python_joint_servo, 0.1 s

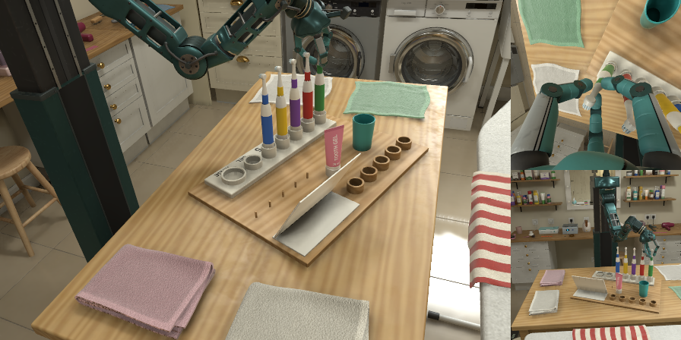R joints -11 39 93 41 -86 144, 603 207 218, 17 27 -95, -45 -84 -32, 16, tips 0 -14 151, 15 9 152, -14 8 152. Torso joints 726. Base. Camera 840 -862 635, -32 75 -58, 94 34 -8
arm.servo_j([-0.186, 0.678, 1.618, 0.719, -1.507, 2.505])
arm.gripper.move(0.016)
arm.move_thumb(0.000, -0.014, 0.151)
arm.move_index(0.015, 0.009, 0.152)
arm.move_middle(-0.014, 0.008, 0.152)
torso.move(0.726)
base.move(0.000, 0.000, 0.000)

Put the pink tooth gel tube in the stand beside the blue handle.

arm.gripper.move(0.018)
arm.move_thumb(0.000, -0.018, 0.153)
arm.move_middle(-0.015, 0.008, 0.152)
